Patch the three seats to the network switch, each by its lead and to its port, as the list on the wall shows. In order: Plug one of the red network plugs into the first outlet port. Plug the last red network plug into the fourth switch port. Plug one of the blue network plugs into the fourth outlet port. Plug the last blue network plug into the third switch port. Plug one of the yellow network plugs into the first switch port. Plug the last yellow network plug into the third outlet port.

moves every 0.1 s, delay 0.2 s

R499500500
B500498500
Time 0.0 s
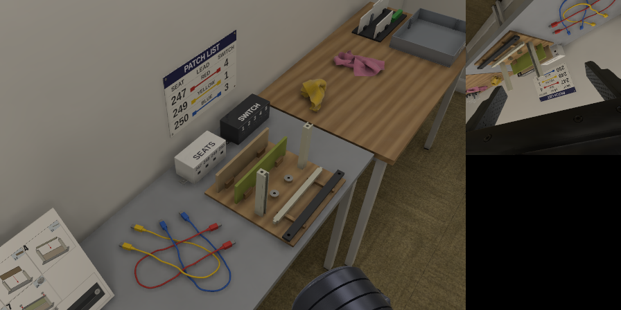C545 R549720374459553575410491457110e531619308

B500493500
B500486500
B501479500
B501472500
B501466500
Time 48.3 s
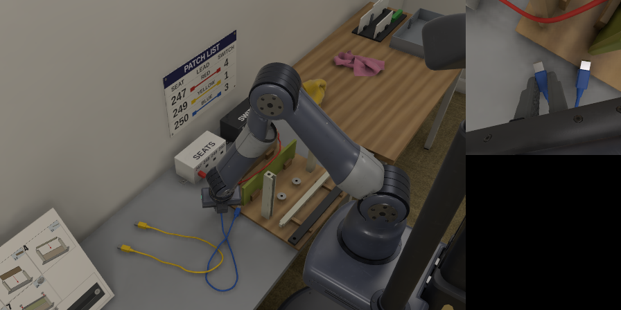C545 R489775472495593535599500513014e523639443

R487452509498492499500
R480457523498488499500
R479465535498484499500
R482473542499482500500
R492483549499481500500
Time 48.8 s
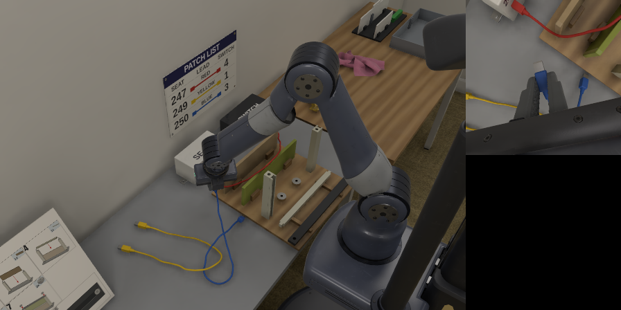C545 R484747473492594533597499524014e540625439

R504494552499480500500
R514503552500480501500
R521510549501482501500
R526514547501483500500
R526517544501484500500
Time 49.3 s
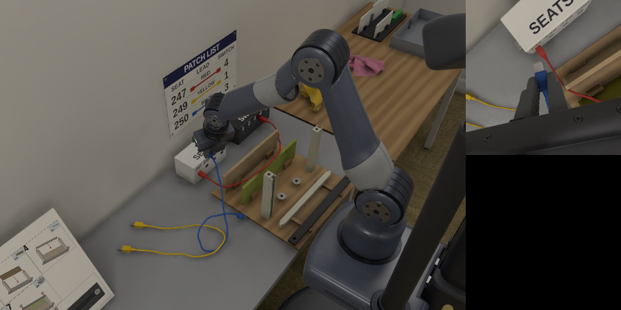C545 R481740498482595526583501556014e545625452

R525524541501484501500
R522531536501486501500
R516538525501491501500
R509541515501494500500
R504534506
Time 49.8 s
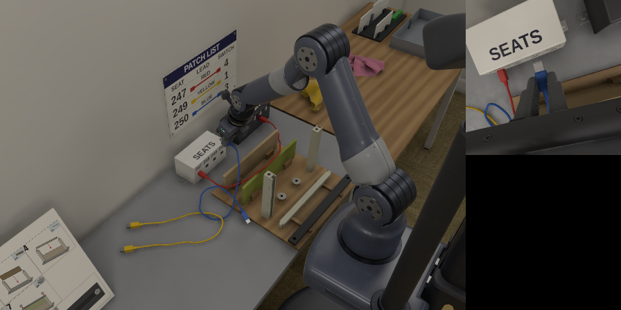C545 R494752522474594521564501577014e548632469

R502524502
R501511500
R501503499
hold
hold
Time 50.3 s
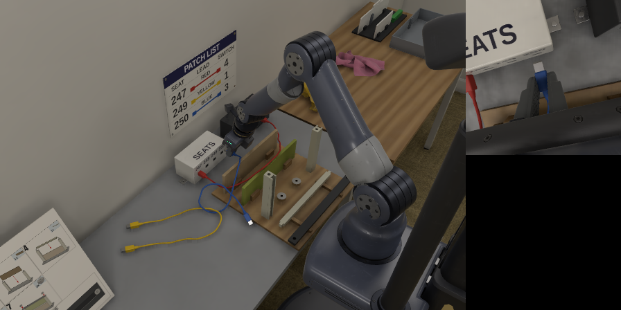C545 R496768526473594520560500580014e544642478

hold
hold
hold
hold
hold
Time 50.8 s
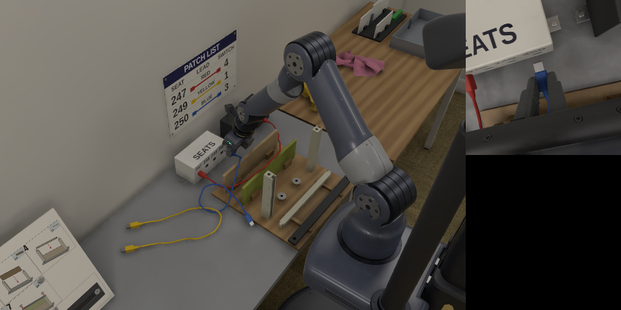C545 R496768526473594520560500580014e544642478

R499507501
R498514502
R497514503
R496508503
R496503503
R496500503
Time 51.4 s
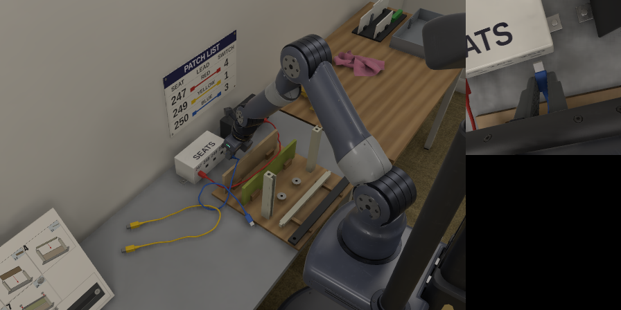C545 R495772527473594520560500580014e542645480

R495499504
R494500505
R493499506
R492499507
R491499508
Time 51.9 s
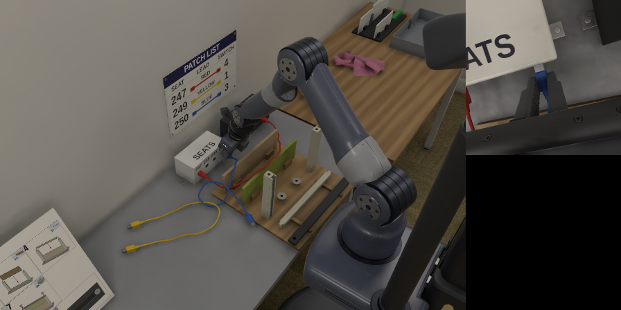C545 R492773529473594520560500580014e540647481

R489499509502500501500
R490499509
hold
hold
R494499505
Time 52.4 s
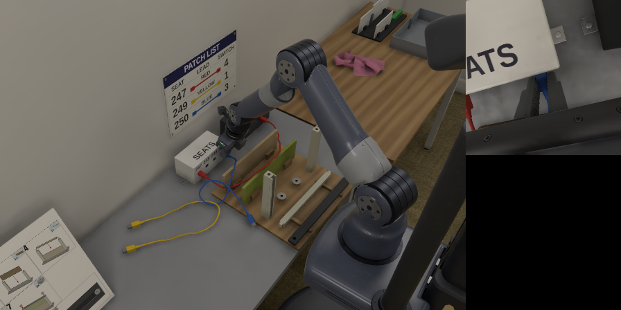C545 R491773530475595519560500580014e539649482

R497499503
R500499501
R502499499
R502499499
hold
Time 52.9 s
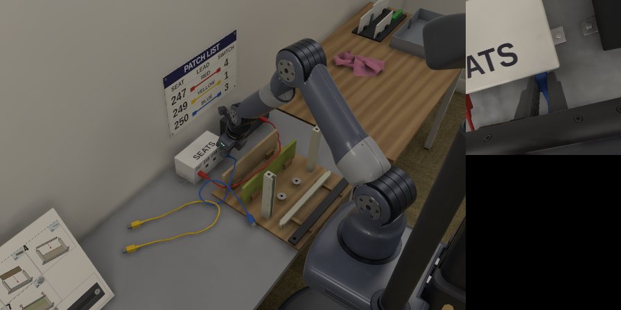C545 R491773530474594520560500580014e539648481

hold
R502499499500500500512
hold
hold
hold
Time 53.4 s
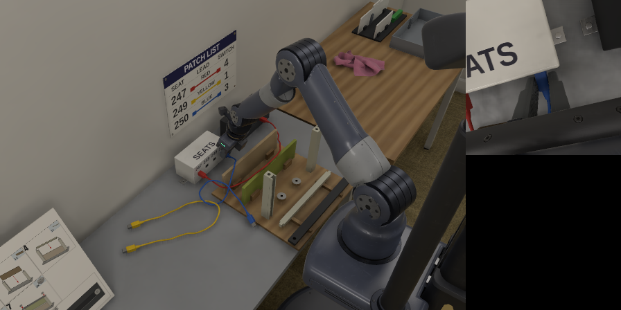C545 R491773529473594521560499580022e540648481

R501494499
R501483499
R501470497501497499500
R502457493502494497500
R503455486504488493500
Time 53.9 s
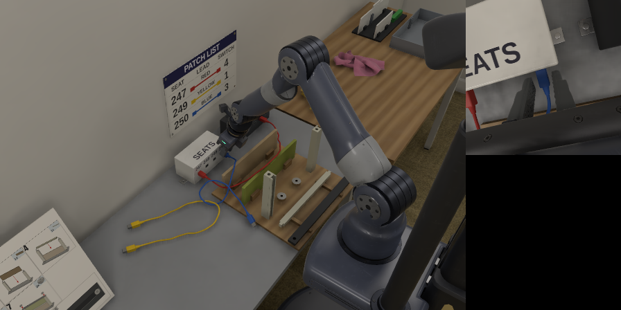C545 R492768529473594521560499580026e541646480

R505462477507479488500
R506473471508474485500
R507482470508472484500
R507487470507472483503
R507489470506472483500
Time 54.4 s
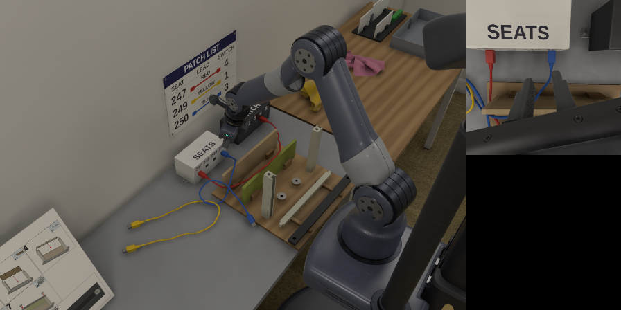C545 R494749519483596524528481594026e546632467

R506490470505472483500
R507491470504472482500
R507493470503472482500
R506495471501473482500
R506497470500473482500
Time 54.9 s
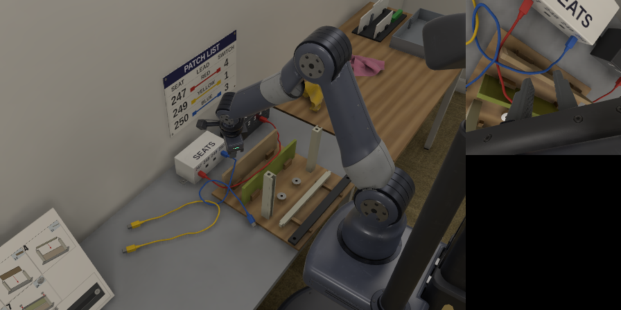C545 R497744502500595530469472591029e546626455

R507499470500473481500
R507501470499473481500
R506503470498474481500
R506505470497474481500
R506506470495474480500
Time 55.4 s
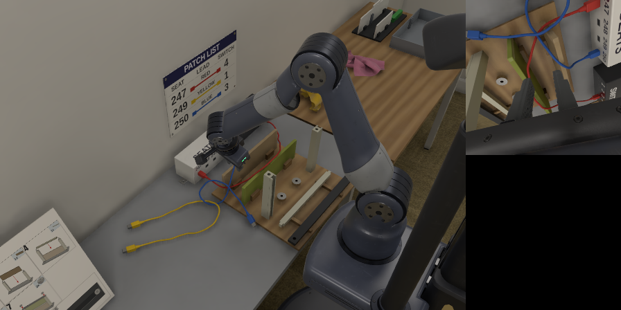C545 R500743486517592535422491561029e543625446

R507508471494475480500
R506509470494474480500
R506512470493475480500
R506517470492476480500
R506525473492478481500
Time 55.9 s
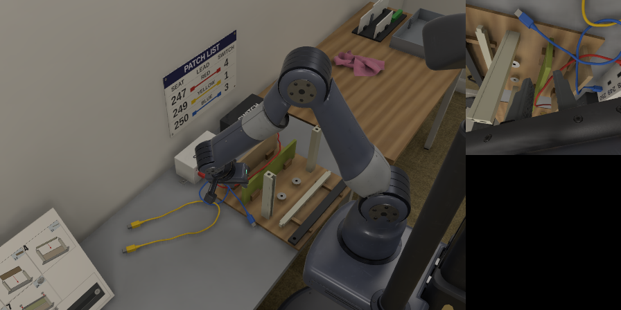C545 R504748470532586540405528516029e535628438

R505534477493482484500
R504536485495488489500
R502529493497494495500
R501517498
R501507500
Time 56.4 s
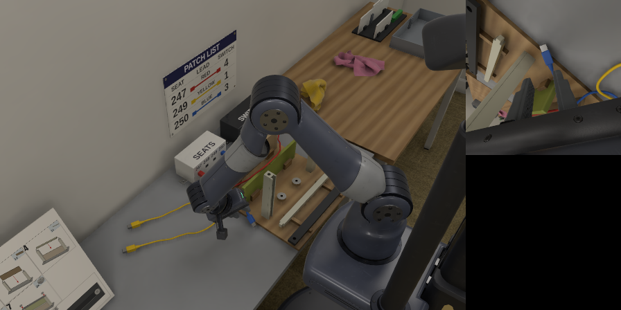C545 R506763458543579543418554482029e521640431

hold
R501499501500500500500
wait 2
R503505505496502498500
R507511509492504496495
R510517513490505494500
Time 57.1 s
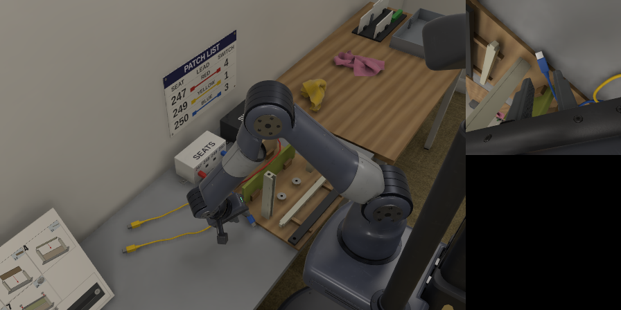C545 R506766458543580543418554481029e518643431

R511519514489505494496
R510517512492504495500
R510514507496502498500
R509511504
R507508503
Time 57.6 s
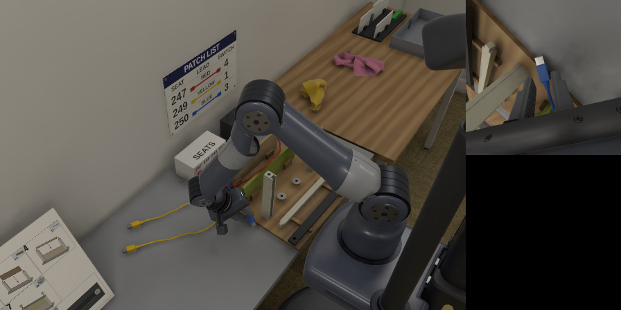C545 R510775464554580526422559478024e514650442

R504504502500500500500
hold
R501500500
R501500500500500500477
hold
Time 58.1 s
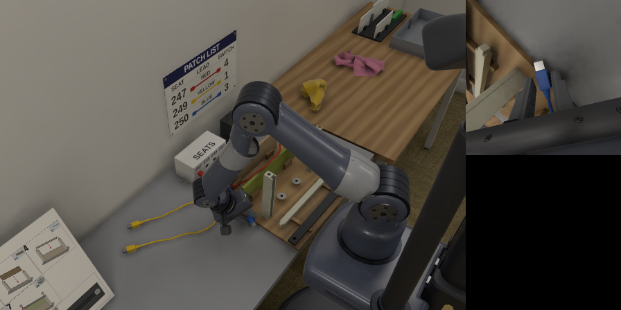C545 R513779466554580525422559478024e513653444

R500499500
hold
R501499500
hold
hold
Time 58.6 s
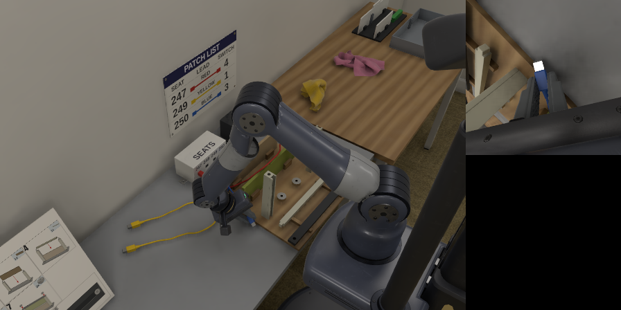C545 R513779465554580525423559478014e513653444

R497491498
R493481497
R490474495500500501500
R488470495500501502500
R485465497498505504500
R482460499496509508500
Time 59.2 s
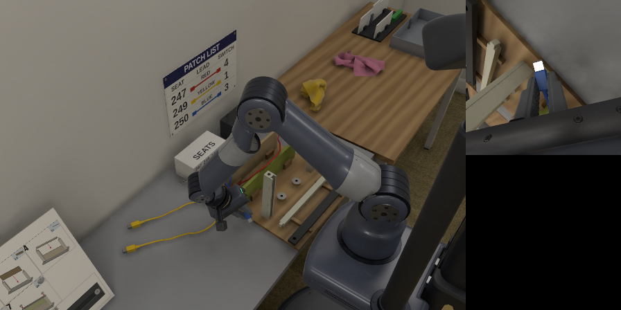C545 R509771464553581525422558478014e516648442

R481456501495513511500
R479452503493517514500
R478451505492520515500
R478450507493521515500
R481451510494523514500
